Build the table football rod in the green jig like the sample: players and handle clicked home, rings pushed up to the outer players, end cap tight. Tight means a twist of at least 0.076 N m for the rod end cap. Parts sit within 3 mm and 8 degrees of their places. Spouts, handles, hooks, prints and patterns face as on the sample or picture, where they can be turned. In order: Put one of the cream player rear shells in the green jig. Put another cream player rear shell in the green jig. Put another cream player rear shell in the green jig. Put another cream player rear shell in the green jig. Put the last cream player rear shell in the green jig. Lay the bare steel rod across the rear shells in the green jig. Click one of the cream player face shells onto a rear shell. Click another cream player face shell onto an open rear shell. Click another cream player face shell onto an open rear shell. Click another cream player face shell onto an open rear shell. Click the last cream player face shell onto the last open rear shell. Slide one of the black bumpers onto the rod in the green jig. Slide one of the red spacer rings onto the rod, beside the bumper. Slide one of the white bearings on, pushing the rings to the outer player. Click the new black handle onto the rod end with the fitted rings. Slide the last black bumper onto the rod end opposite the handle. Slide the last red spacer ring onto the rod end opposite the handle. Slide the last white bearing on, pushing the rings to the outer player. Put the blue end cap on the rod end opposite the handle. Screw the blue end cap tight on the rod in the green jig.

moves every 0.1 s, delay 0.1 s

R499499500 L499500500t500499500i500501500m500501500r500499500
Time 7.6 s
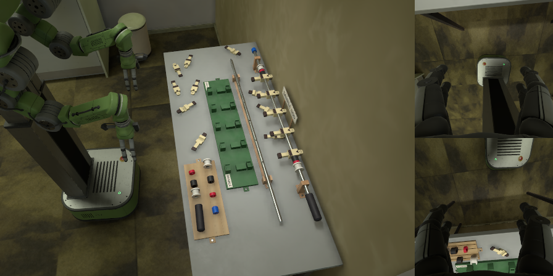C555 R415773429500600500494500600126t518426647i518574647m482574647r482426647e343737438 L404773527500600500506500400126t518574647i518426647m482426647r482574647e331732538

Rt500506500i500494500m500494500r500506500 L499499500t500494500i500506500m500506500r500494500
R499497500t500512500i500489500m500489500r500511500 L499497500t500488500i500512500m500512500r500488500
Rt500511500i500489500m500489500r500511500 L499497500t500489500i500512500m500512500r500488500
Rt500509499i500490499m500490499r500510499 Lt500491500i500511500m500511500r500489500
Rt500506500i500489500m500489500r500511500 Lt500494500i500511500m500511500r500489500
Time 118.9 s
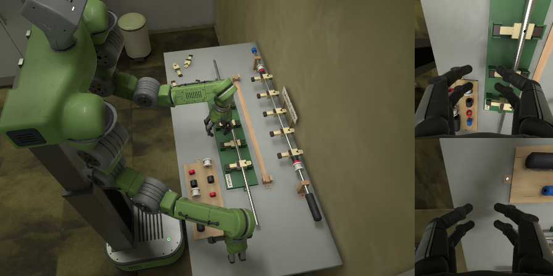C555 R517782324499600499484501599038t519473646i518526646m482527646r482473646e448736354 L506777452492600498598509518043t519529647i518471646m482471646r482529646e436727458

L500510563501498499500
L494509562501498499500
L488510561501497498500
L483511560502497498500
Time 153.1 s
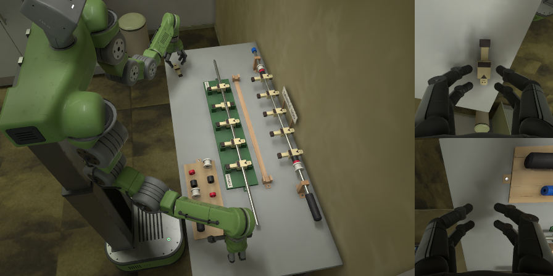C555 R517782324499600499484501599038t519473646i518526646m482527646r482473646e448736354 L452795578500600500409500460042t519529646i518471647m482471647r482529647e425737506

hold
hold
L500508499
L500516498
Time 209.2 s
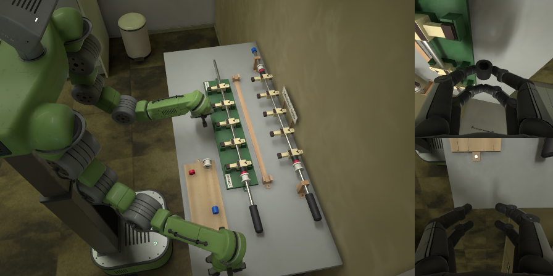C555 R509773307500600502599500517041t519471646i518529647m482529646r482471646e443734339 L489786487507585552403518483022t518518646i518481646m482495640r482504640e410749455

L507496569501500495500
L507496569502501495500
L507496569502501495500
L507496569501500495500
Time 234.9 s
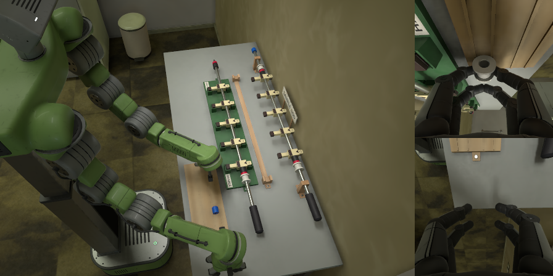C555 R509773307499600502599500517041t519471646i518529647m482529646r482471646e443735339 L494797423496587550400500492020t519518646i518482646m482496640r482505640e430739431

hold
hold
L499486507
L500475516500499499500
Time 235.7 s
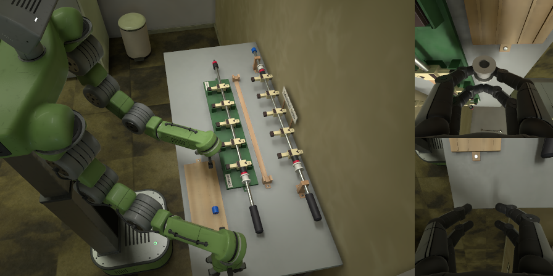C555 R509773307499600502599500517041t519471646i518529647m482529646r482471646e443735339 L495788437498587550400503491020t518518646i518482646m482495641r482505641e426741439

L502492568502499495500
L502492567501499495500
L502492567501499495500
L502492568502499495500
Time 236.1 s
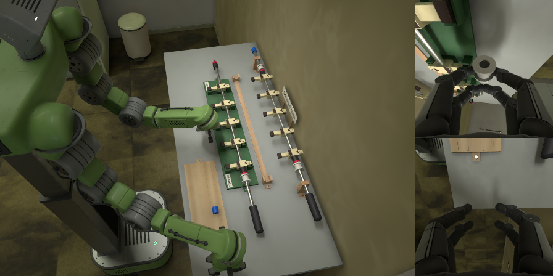C555 R509773307499600502599500517041t519471646i518529647m482529646r482471646e443735339 L496785466503586550401510490020t518518646i518482646m482495641r482505641e419745450

L501492568502499495500
L501493568502499495500
L502492568502499495500
L502492568501500495500
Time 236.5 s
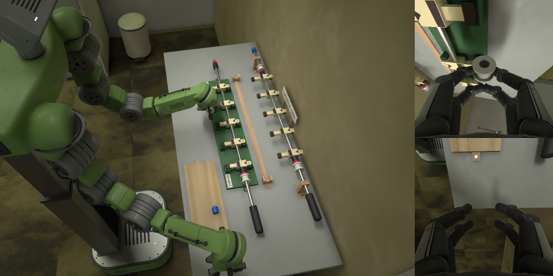C555 R509773307500600502599500517041t519471646i518529647m482529646r482471646e443735339 L497782494508585552402517488020t518518646i518482646m482495641r482505641e417747458

L502492568501500495500e506496520
L502492568501499495500e508494521
L502492567501499495500e510494523
L502492567501499494500e511493525
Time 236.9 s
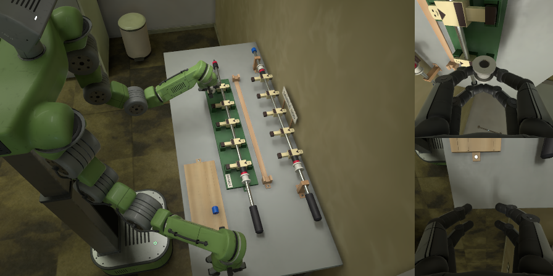C555 R509773307500600502599500517041t519471646i518529647m482529646r482471646e443734339 L498779522513584553404523487020t518518646i518482646m482495641r482505641e419746466

L502492568501499494500
L502492568501500495500
L502492568501500495500
L502492567501499494500
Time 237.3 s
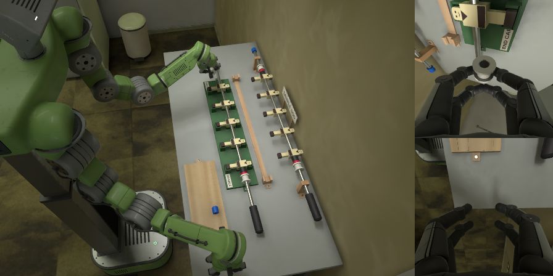C555 R509773307500600502599500517041t519471646i518529647m482529646r482471646e443735339 L499776551518583553406530486020t518518646i518482646m482495641r482505641e424742478

L502493567501499494500
L502498566501499495500
L502514560501500495500
L502531550501500495500
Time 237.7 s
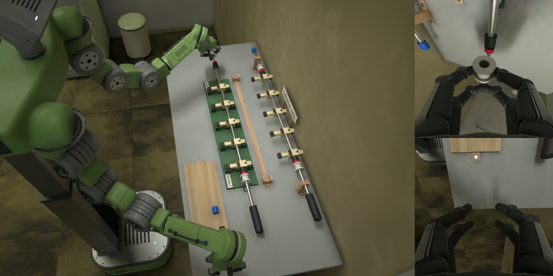C555 R509773307500600502599500517041t519471646i518529647m482529646r482471646e443735339 L500774579523581554408536485020t518518646i518482646m482495641r482505641e429734494

L501542530
L500543512
L499531501
L500513498
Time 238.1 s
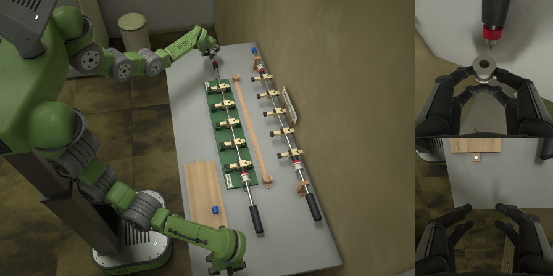C555 R509773307500600502599500517041t519471646i518529647m482529646r482471646e443735339 L501790594526579555409540485020t518518646i518482646m482495641r482505641e432728503

hold
L499501498
hold
L499500499
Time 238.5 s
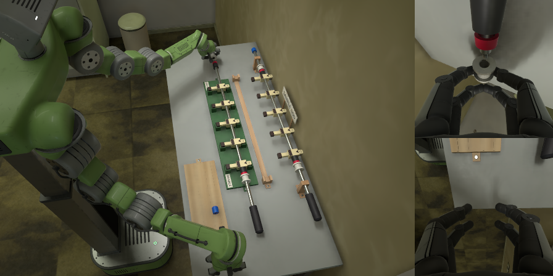C555 R509773307500600502599500517041t519471646i518529647m482529646r482471646e443735339 L501793594526579555410540485020t518518646i518482646m482495641r482505641e433728504

hold
hold
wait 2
L499498497
hold
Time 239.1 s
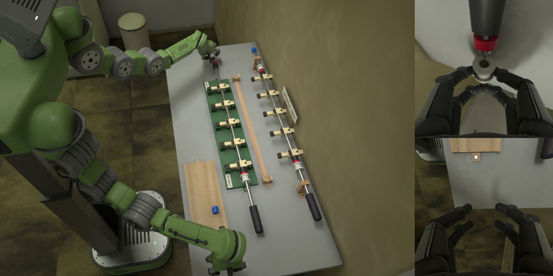C555 R509773307500600502599500517041t519471646i518529647m482529646r482471646e443735339 L501794594527579555410540485020t518518646i518482646m482495641r482505641e433728504

hold
hold
L499499495
L500499490500499500500
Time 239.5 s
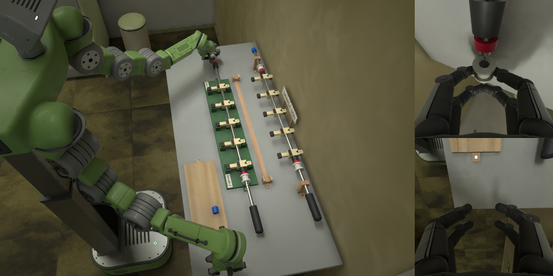C555 R509773307500600502599500517041t519471646i518529647m482529646r482471646e443735339 L501793593527579555410540485020t518518646i518482646m482495641r482505641e433728503

L501500487
L501499488
L501500488501500500500
L501499487
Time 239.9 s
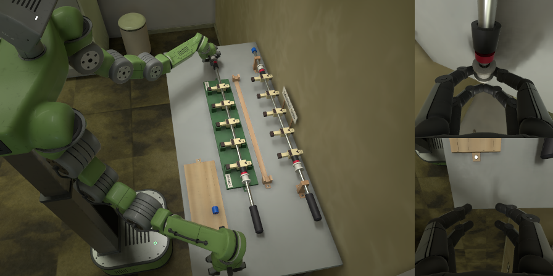C555 R509773307500600502599500517041t519471646i518529647m482529646r482471646e443735339 L502794588526579555410540485020t518518646i518482646m482495641r482505641e432731500

L502499481
L503499474
L504499467
L505500460
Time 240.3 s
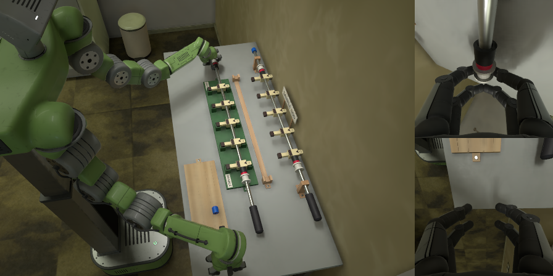C555 R509773308500600502599500517041t519471646i518529647m482529646r482471646e443735339 L503794581526578556410541485020t518518646i518482646m482495641r482505641e430736494

L506499456
L507499455
L507499455
L506499456
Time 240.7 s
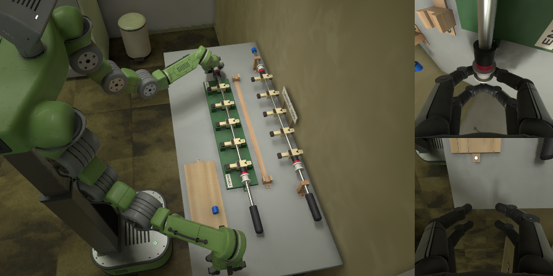C555 R509773308500600502599500517041t519471646i518529647m482529646r482471646e443735339 L506794565526578557410541485020t518517646i518482646m482495641r482505641e427742485

L505500462
L504499469
L503499477
L502499482
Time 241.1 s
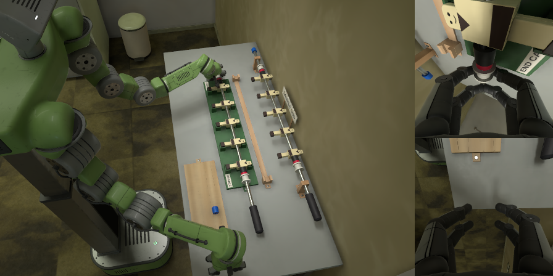C555 R509773307500600502599500517041t519471646i518529647m482529646r482471646e443734339 L508794551526578557410541485020t518517646i518482646m482495641r482505641e425745477

L501499489
hold
L500500494
L500499496
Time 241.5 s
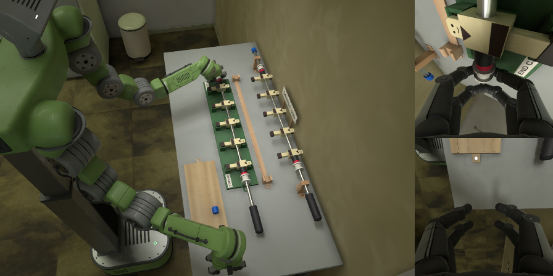C555 R509773308500600502599500517041t519471646i518529647m482529646r482471646e443734339 L508794550526578557410541485020t517517645i518482646m482495641r482505641e424746476

L500499496
hold
hold
hold
